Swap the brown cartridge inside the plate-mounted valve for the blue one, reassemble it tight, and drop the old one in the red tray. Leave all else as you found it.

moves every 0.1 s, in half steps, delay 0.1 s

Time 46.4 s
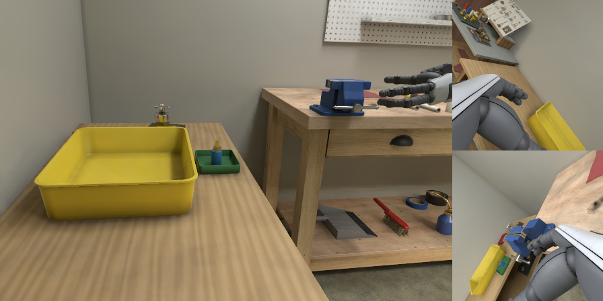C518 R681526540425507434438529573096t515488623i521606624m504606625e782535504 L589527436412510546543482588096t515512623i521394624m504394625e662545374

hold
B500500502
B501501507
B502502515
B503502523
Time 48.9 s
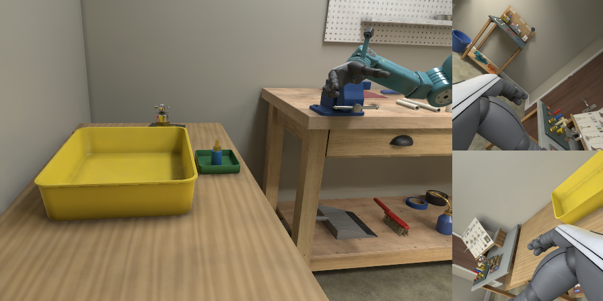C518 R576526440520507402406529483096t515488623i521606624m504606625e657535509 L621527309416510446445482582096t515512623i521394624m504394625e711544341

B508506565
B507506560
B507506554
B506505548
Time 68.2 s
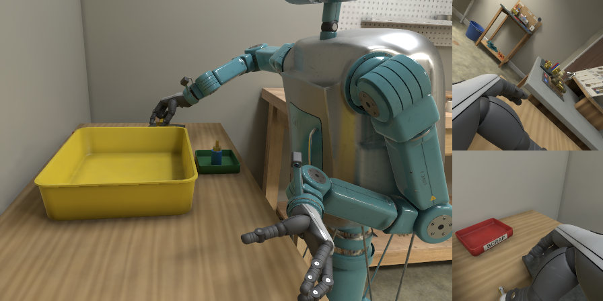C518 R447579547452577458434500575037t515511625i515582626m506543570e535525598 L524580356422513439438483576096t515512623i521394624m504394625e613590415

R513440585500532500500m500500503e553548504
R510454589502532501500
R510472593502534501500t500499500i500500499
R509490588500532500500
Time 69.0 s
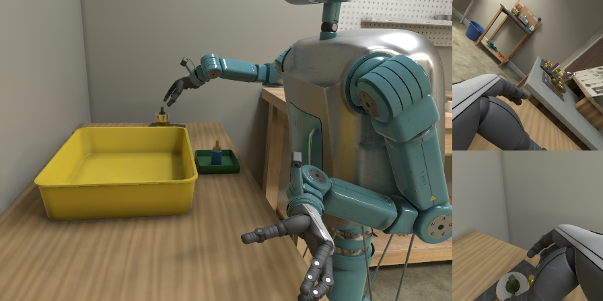C518 R450567579439577480468500595049t515503624i515590625m506543574e552542598 L524580356422513439438483576096t515512623i521394624m504394625e613590415

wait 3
Rt500499501i501502501m500500503
Rt500495501i502507501m499501518
Rt500490500i504511500m498519539
Rt500488499i505512499m498552546
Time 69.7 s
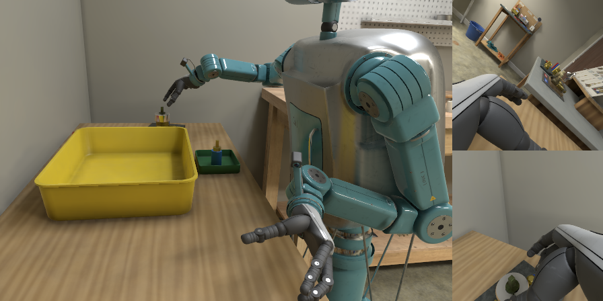C518 R450567579439577480468500595053t515501625i516594626m506543579e551542598 L524580356422513439438483576096t515512623i521394624m504394625e613590415

Rt500491498m499555532
Rm500543511
Rm500521500
hold
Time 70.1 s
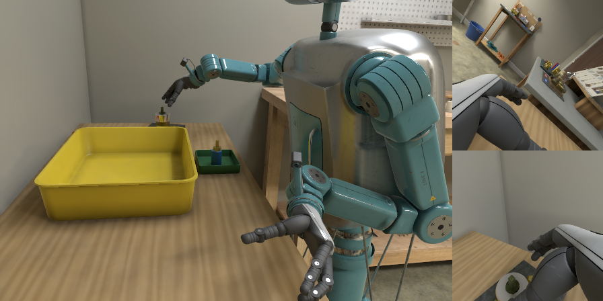C518 R450567579439577480468500595096t515489623i521604625m504597626e551542598 L524580356422513439438483576096t515512623i521394624m504394625e613590415

Rt500499500
hold
hold
hold
R489518498t500505501i500494500m500494500
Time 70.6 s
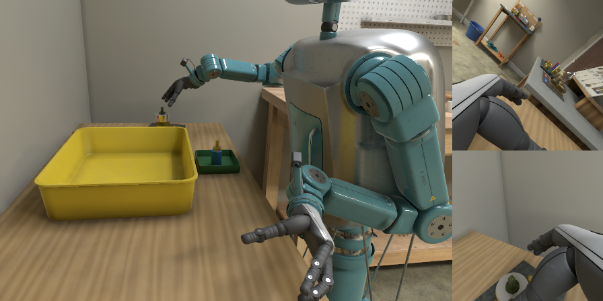C518 R450567579439577480468500595096t515487623i521604625m504606625e551542598 L524580356422513439438483576096t515512623i521394624m504394625e613590415

R480536494t500511501i500489500m500488500
R478548493t500513501i500488500m500487500e474474502
R481550492498500499500t500512501i501495500m500494500
R491544496i500497500m500495500
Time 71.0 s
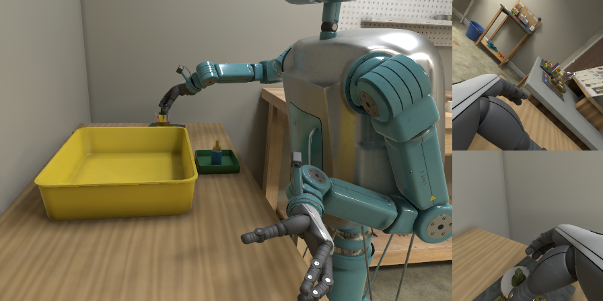C518 R446575578439577480468500595080t515498624i521592625m504594625e548539599 L524580356422513439438483576096t515512623i521394624m504394625e613590415

R496532499t500496500i500496501m500499501
R500516500t500490498i500499500m500498500
Rt500498499m500499500
Rt500502499
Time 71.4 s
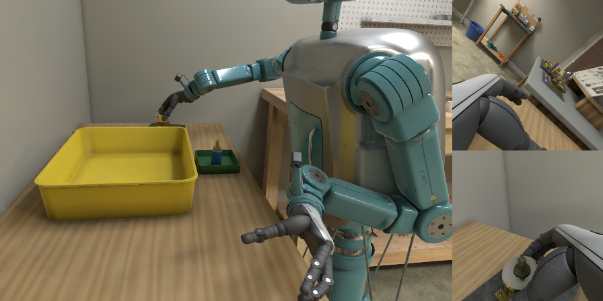C518 R445581578439577479468500595079t515496625i521590626m504592625e546536599 L524580356422513439438483576096t515512623i521394624m504394625e613590415

Rt500502499m500499500
Rt500502499
Rt500504500i500497500m500497500
Rt500505500i500494500m500495500
Rt500506500m500495500
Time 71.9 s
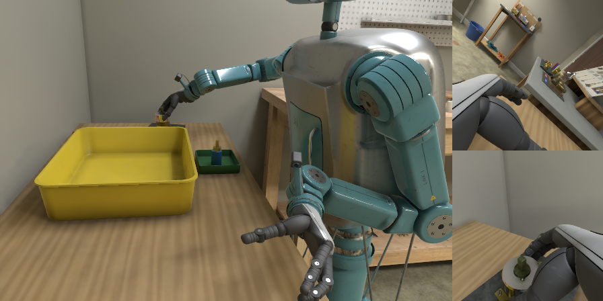C518 R445581578439577479468500595074t515501624i521590625m504590625e546536599 L524580356422513439438483576096t515512623i521394624m504394625e613590415

Rt500505500i500494500m500495500
Rt500505500i500495500m500495500
Rt500505500i500495500m500495500
Rt500505500i500495500m500495500
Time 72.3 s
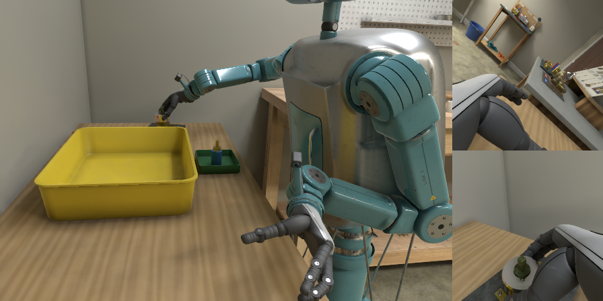C518 R445581578439577479468500595061t515507624i521583625m504584625e546536599 L524580356422513439438483576096t515512623i521394624m504394625e613590415

Rt500505500i500495500m500495500
Rt500499500i500501500m500495500
Rt500505500i500497500m500499500
Rt501512499i500493499m500498499
Rt501518499i500489499m500496499
R500496500m500495499
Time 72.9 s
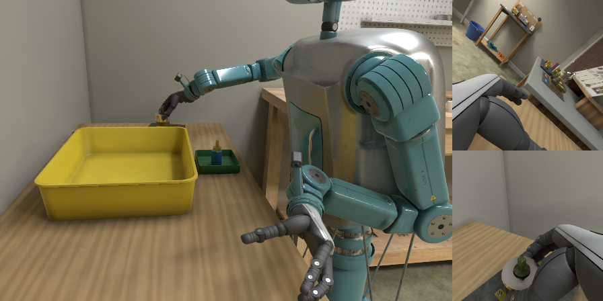C518 R445581578439577479468500595054t515511624i521580625m504580625e546536599 L524580356422513439438483576096t515512623i521394624m504394625e613590415

R500474500t501517498i500488499m500493499
R500448500
R500432500
R497428501
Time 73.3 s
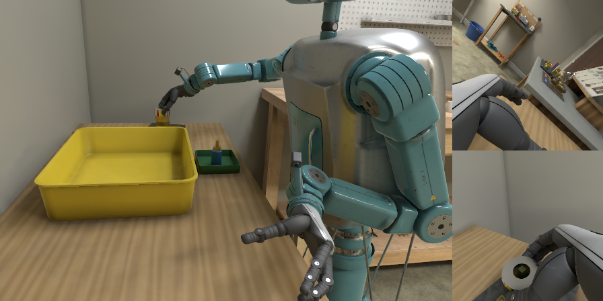C518 R445573578439577479468500595053t515512625i522579626m504579625e546537599 L524580356422513439438483576096t515512623i521394624m504394625e613590415

R482444498500504500500
R462470496500510500500
R435510493500518500500
R416542492502524501500e380378463 Le500502500
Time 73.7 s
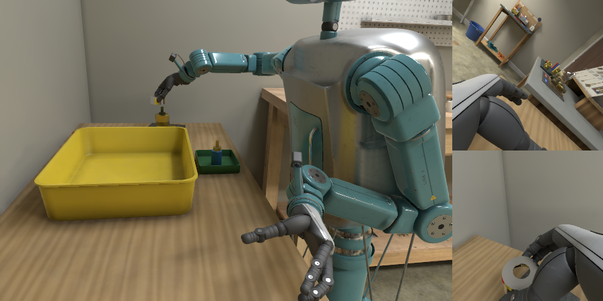C518 R440564577439577482473501596053t515511624i522579626m504579625e541531599 L524580356422513439438483576096t515512623i521394624m504394625e613590415

R410560495503526499500
R410570490500524500500
R410568490500524500500
R413570490500524500500
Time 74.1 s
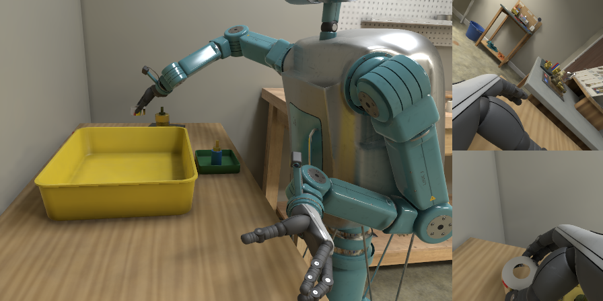C518 R421577576436577494491500600053t515511624i522579626m504579625e514511587 L524580356422513439438483576096t515512623i521394624m504394625e613590415

R426570492500520500500
R447568493500516500500
R472554498
R491538499
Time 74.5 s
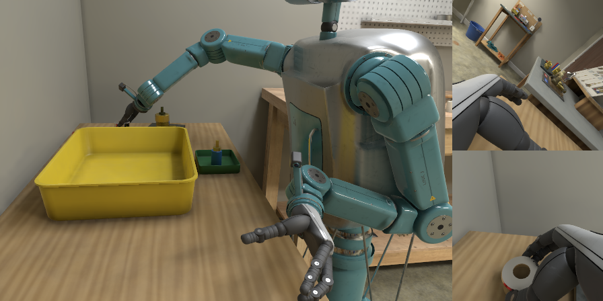C518 R407591575436577503504500600053t515511624i522579626m504579625e495515569 L524580356422513439438483576096t515512623i521394624m504394625e613590415

R499518502
hold
R502502501
hold
Rt500513499i499492499m500496499
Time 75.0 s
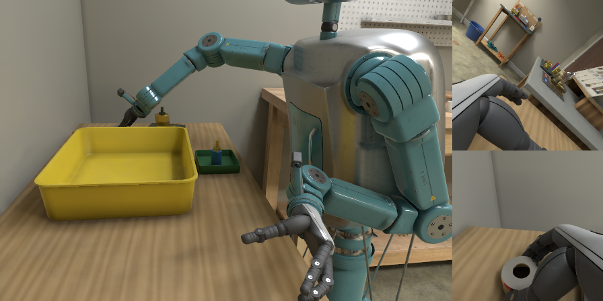C518 R406594575436577503504500600053t516511624i522579626m504579625e493518566 L524580356422513439438483576096t515512623i521394624m504394625e613590415

Rt500504500i500497500m500499500
R500500500t500499500i500501500m500501500
R500498500t500499500i500501500m500501500
R499494502t500499500i500502500m500502500
R499474502t500498500i500502500m500503500
R503452499498502499500t500495500i500507500m500506500
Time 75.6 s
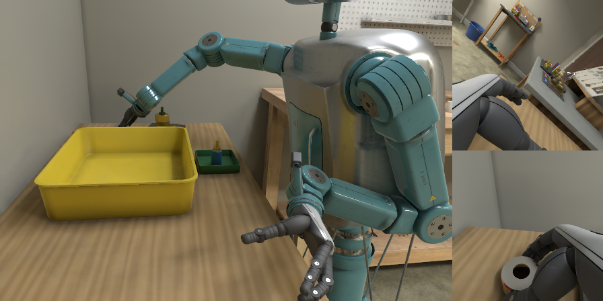C518 R406593575436577503504500600057t516509625i522582626m504581625e493518567 L524580356422513439438483576096t515512623i521394624m504394625e613590415

R514442500496512495500t500496500i500506500m500506500
R526444501494524487500t499498500
R542450502488538478500
R554456502486548471500
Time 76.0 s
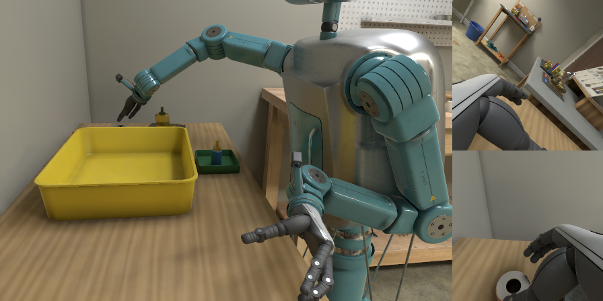C518 R410582575442581508516502599067t515505625i522587626m504587625e495512568 L524580356422513439438483576096t515512623i521394624m504394625e613590415

R562462505483554467500t500501500
R563464503483554464500
R563462503483554464500
R563464503483556467500
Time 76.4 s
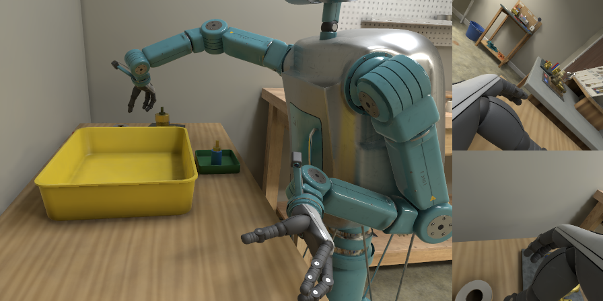C518 R424574576467593515553506585066t515506625i522588626m504588625e494507565 L524580356422513439438483576096t515512623i521394624m504394625e613590415

R563470506481556468500
R563476506480554469500e488506482
R560484507476552474500e493502488
R552490508476546482500e497502498
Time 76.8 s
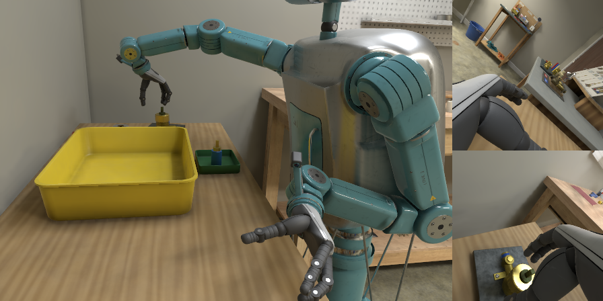C518 R439568577493599508582501557066t515506625i522588626m504588625e491507561 L524580356422513439438483576096t515512623i521394624m504394625e613590415

R532494507485528490500
hold
hold
hold
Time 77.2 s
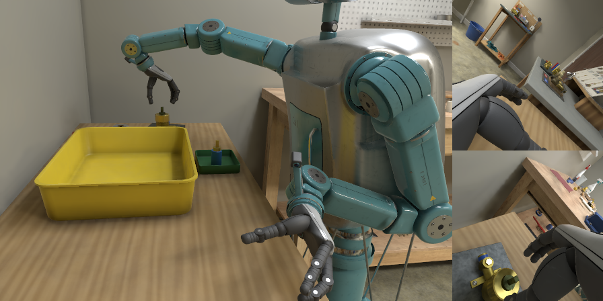C518 R444567578500600500591500542066t515506625i522588626m504588625e491508562 L524580356422513439438483576096t515512623i521394624m504394625e613590415

R500522500e494502494
R500544500t500504500i499498500m500498500e489510491
R501556498t500501500i499499500m500499500
R500556500500502500500t500503500i500498500m500498500
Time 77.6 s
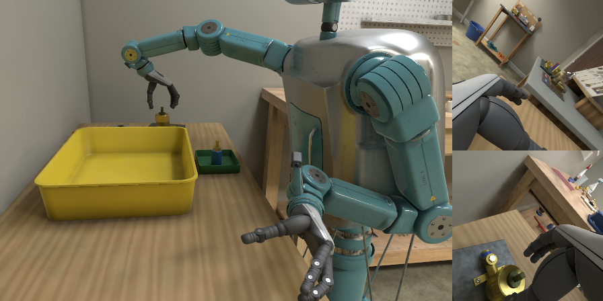C518 R444573578500600500591500542064t515508625i521587626m504587625e491508560 L524580356422513439438483576096t515512623i521394624m504394625e613590415

R500546500t500499500i500500499m500501500
R498532499i500501500
R500516500i500501500m500501500
Rt500499500
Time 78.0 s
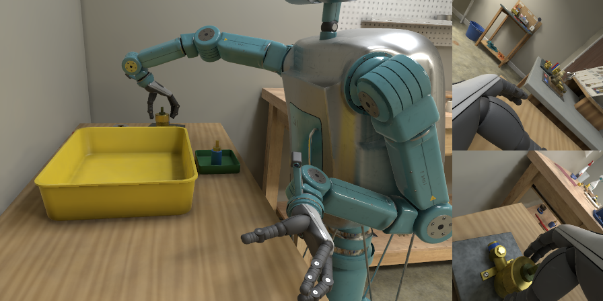C518 R444582578500600500591500541064t515508625i521587625m504587625e489513560 L524580356422513439438483576096t515512623i521394624m504394625e613590415

R500500500
hold
Rt500502500i500497500m500497500
Rt500504500i500495500m500495500
Ri500495500m500495500
Rt500504500i500495500m500495500
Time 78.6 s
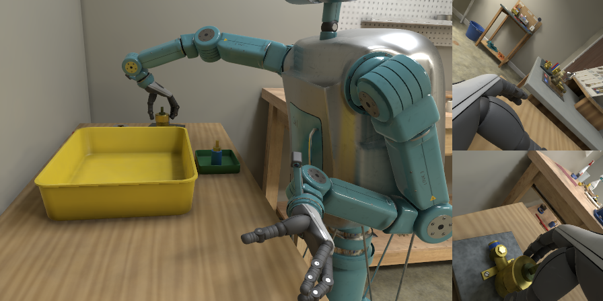C518 R444582578500600500591500541059t515510625i521583625m504584625e489514560 L524580356422513439438483576096t515512623i521394624m504394625e613590415

Rt500504500i500495500m500495500
Rt500504500i500495500m500495500
Rt500504500i500495500m500495500
Rt500504500i500499500m500495500
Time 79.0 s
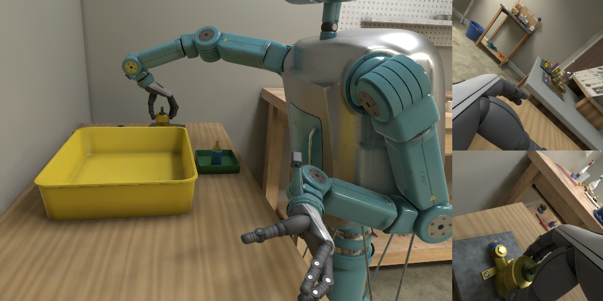C518 R445582578500600500591500541049t515514625i521578625m504578626e489514560 L524580356422513439438483576096t515512623i521394624m504394625e613590415

Rt501513498i500492499m500496499
Rt502528494i499482496m500491497
R500500500500498500500t503539488i499475493m500487495
R500500500500490500500t503537489m500487496
R500500500500480500500t504539488i499473493m501485496
R500500500500474500500m501485496
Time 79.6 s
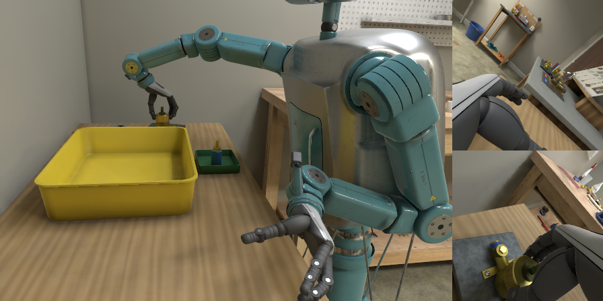C518 R444582578500600500589500546045t516517624i521576625m503576625e490513560 L524580356422513439438483576096t515512623i521394624m504394625e613590415

R500500500500468500500
R498500499500460500500
R498500499500454500500
R500500500500452500500
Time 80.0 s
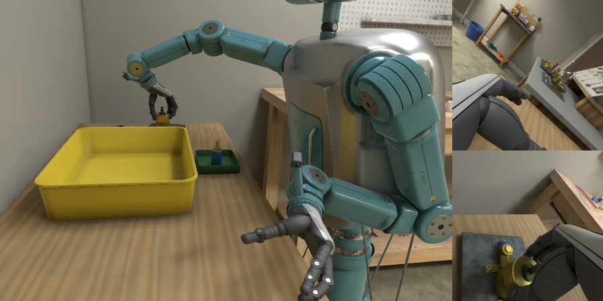C518 R444582578500600500574500567044t516517625i521576625m503576625e492509563 L524580356422513439438483576096t515512623i521394624m504394625e613590415

R500500500500454500500t501539487
R500500500500470500500
hold
hold
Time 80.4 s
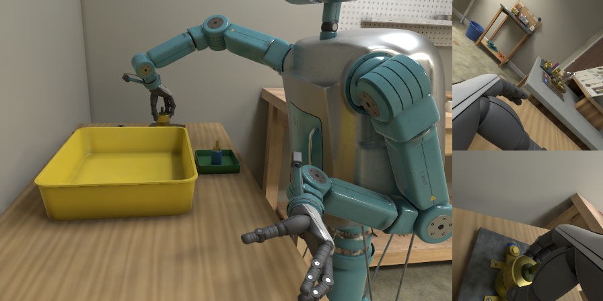C518 R444582578500600500554500584044t516516625i521576625m503576625e496504567 L524580356422513439438483576096t515512623i521394624m504394625e613590415

R500500500501478498500t501537488i499475493m501486496
R500500500501450498500t500534490i499477494m501487497
R500500500500424500500t500532491i500478495m501488497
R501500498500406500500t500531492i500479495
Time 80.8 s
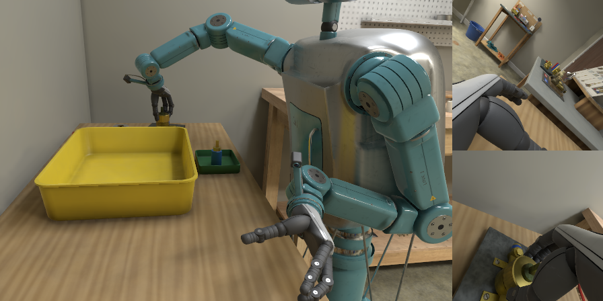C518 R444582578500600500532500595045t516516624i521576625m503576625e498503569 L524580356422513439438483576096t515512623i521394624m504394625e613590415

R501500498500396500500t500530492i499480495m501489497
R501500498498394499500t500529493i499481496
R503500499498392499500
R503500499500394500500t500528493
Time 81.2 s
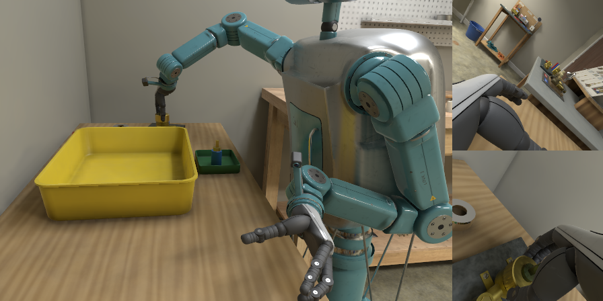C518 R444582577501600500459500591045t515516624i522576625m504576625e511500581 L524580356422513439438483576096t515512623i521394624m504394625e613590415

R504500501500402500500i499482496
R503500502500410500500m501490497
R502500501500418500500t500527494
R502500501500422500500e558650522
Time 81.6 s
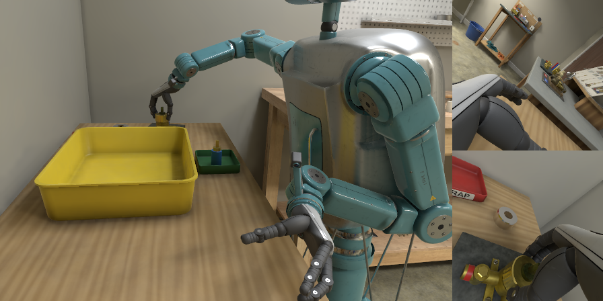C518 R444582577500600500410500543045t516516624i522576625m504576625e530513595 L524580356422513439438483577096t515512623i521394624m504394625e613590415

R502500501498424499500
R505500503498422499500
R503502502501414498500
R503502502500418500500
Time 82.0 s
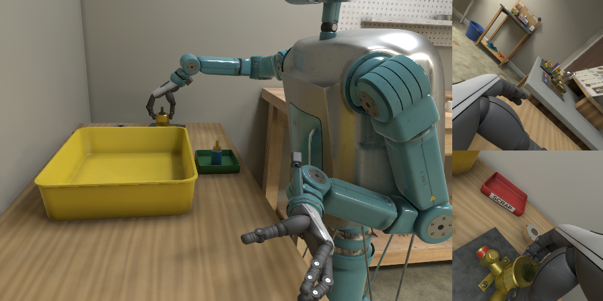C518 R445582577500600500401500487045t514516624i522576625m504577625e539535598 L524580356422513439438483576096t515512623i521394624m504394625e613590415

R502500504500436500500e479464498
R501500506500454500500e479490496
R501500506500462500500
R501500503500462500500e475558483
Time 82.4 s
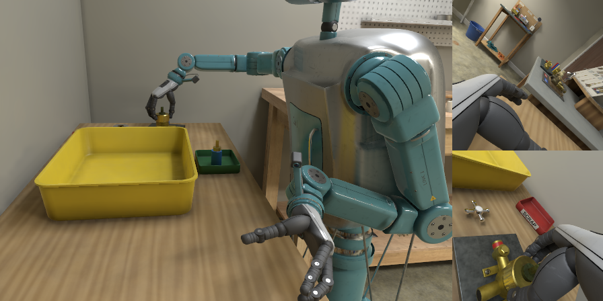C518 R445582577500600500416500446045t515516624i522576625m504576625e535531597 L524580356422513439438483576096t515512623i521394624m504394625e613590415

R501500503501462498500
R501502506501448498500
R501502506501426498500
R501502506501408498500t502527494i498482496
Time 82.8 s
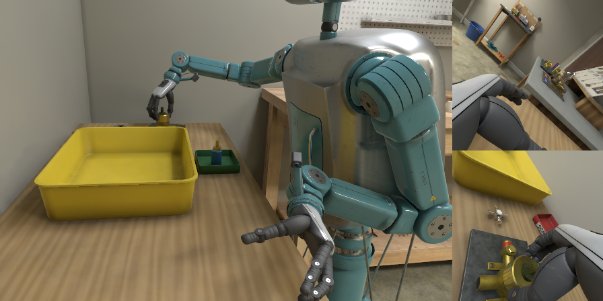C518 R445582577500600500440500420045t515516624i522576625m504577625e529542593 L524580356422513439438483576096t515512623i521394624m504394625e613590415

R499502504503398499500
R501500503502414501500
R501500503501454498500
R501500503501486498500
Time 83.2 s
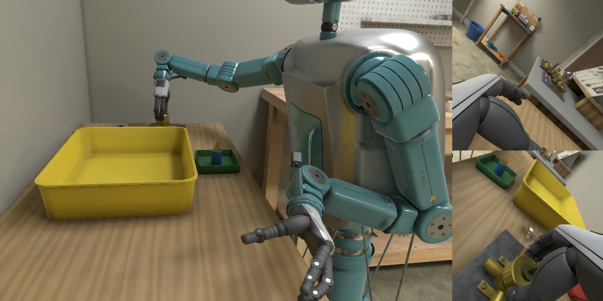C518 R445582577499600500498500400045t517516624i521577625m504576625e509543581 L524580356422513439438483576096t515512623i521394624m504394625e613590415

hold
hold
R501500503501504498500t499515498i499489499m501494499
R501500503501506498500t500501500i500499500m500499500
R501500503500512500500t500499500i500501500m500501500
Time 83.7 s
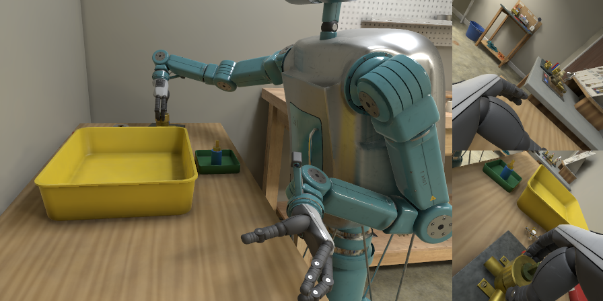C518 R445582577500600500500500400045t517516625i521577625m504576625e506542579 L524580356422513439438483576096t515512623i521394624m504394625e613590415

R501500503500520500500t500499500i500501500m500501500
R502502501500540500500t500499500i500501500m500502500
R500502500500562500500t500498500i500502500m500502500
R501500503500582500500t500493500i500507500m500507500
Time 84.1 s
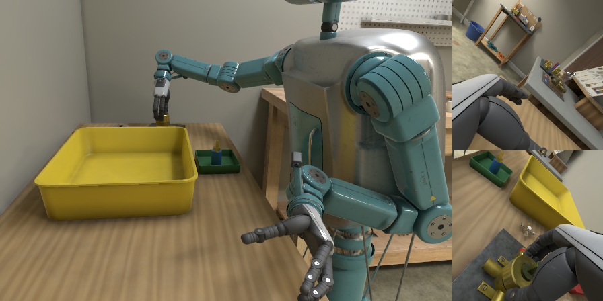C518 R445582577500600500484500401050t517514625i521579626m504579626e511544583 L524580356422513439438483576096t515512623i521394624m504394625e613590415

R501498503500594500500t499495500i500507500m500507500e602460566
R500498500500598500500m500504500e599412564
R499498494499596502500i499500500m500500499
R498500492499588502500t499500500i500498500m500499500e540360519
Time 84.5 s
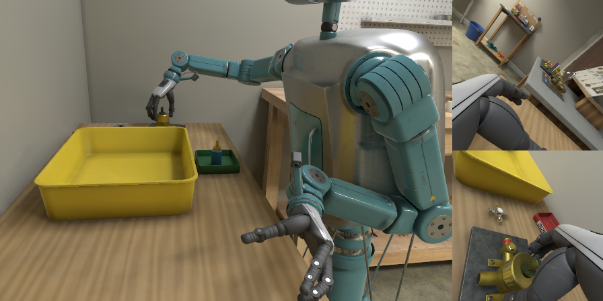C518 R445581578501600501422502437062t516509625i521586626m504586626e534529597 L524580356422513439438483577096t515512623i521394624m504394625e613590415

R499502494499576502500m500499500e515392503
R498502499499570502500
R498500499499568502500e492444490
R499500497499570502500
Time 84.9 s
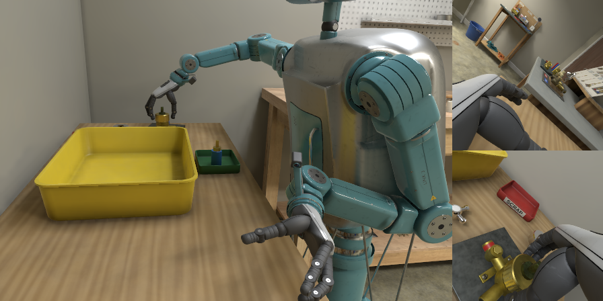C518 R445582577501600501401501487061t515509625i521584626m504584625e535512597 L524580356422513439438483576096t515512623i521394624m504394625e613590415

R498500496499572502500
R497498501499574502500e477508494
R498498506499580502500e455466477
R497498501500582500500
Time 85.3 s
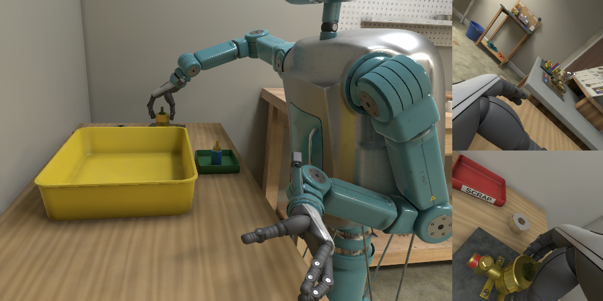C518 R445582577501600500405501532061t515509625i521584626m504584625e533512596 L524580356422513439438483576096t515512623i521394624m504394625e613590415

R497500498500590500500
R497502501500600500500
R499502502502606501500
R500500500502608501500
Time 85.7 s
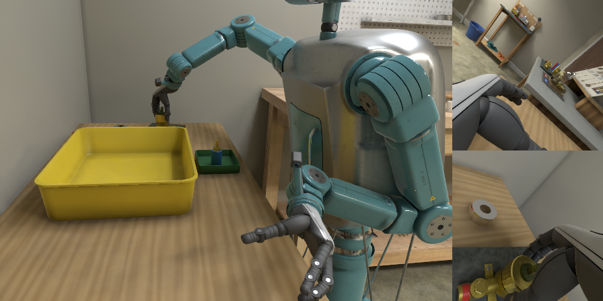C518 R444581577501600500453500588061t515509625i521584626m504584625e512499582 L524580356422513439438483576096t515512623i521394624m504394625e613590415

R499500502502608501500
R499500502499608502500
R501500503500608500500
R502500501500606500500
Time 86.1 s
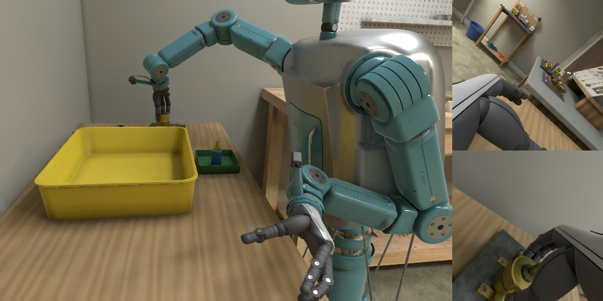C518 R444582578500600500521500598061t515509625i521584626m504584625e501500571 L524580356422513439438483576096t515512623i521394624m504394625e613590415

R500500500500606500500
R501500503500606500500
R499500502500576500500
R500500500
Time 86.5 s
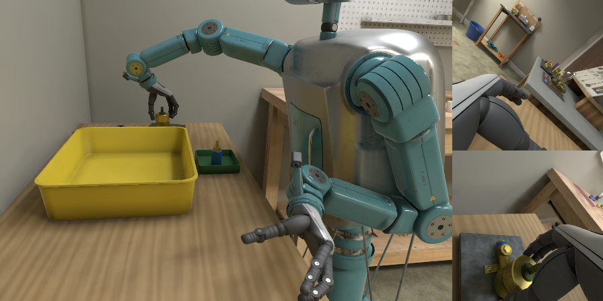C518 R445582578501600500584499554061t515509625i521584626m504584625e490510561 L524580356422513439438483576096t515512623i521394624m504394625e613590415

R500498500502506501500
hold
R499500502
Rm500499500
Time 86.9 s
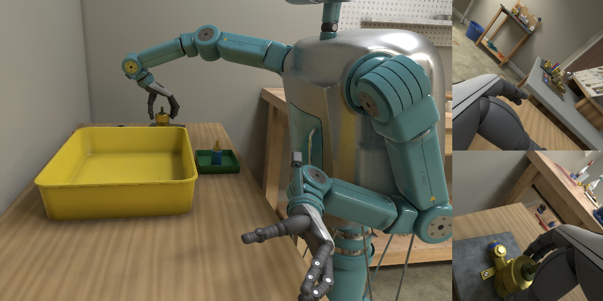C518 R444582578500600500591500541061t515509625i521584626m504584625e489513559 L524580356422513439438483576096t515512623i521394624m504394625e613590415

Rt500504500i500496500m500495500
hold
Ri500495500m500495500
Rt500504500i500495500m500495500
